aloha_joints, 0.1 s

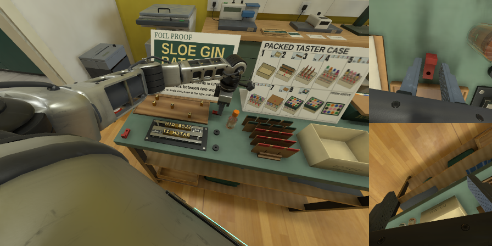R joints 154 85 -128 129 -70 107 -135, 286 -339 256, 0 0 -100, 0 100 0, 110. L joints 71 18 -76 64 -109 89 -33, 544 108 33, 0 0 -100, -97 -23 0, 29. Torso joints 408. Base. Head 31 52. Camera 104 39 454, 53 32 -79, 52 -85 0
[1.242, 0.314, -1.325, 1.120, -1.909, 1.557, -0.572, 0.26, 2.695, 1.490, -2.238, 2.244, -1.217, 1.873, -2.363, 1.00, 0.408, 0.000, 0.000, 0.000, 0.550, 0.907]

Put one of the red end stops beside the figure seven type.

[1.226, 0.309, -1.333, 1.103, -1.918, 1.533, -0.580, 0.26, 2.695, 1.490, -2.238, 2.244, -1.218, 1.873, -2.363, 1.00, 0.408, 0.000, 0.000, 0.000, 0.549, 0.907]
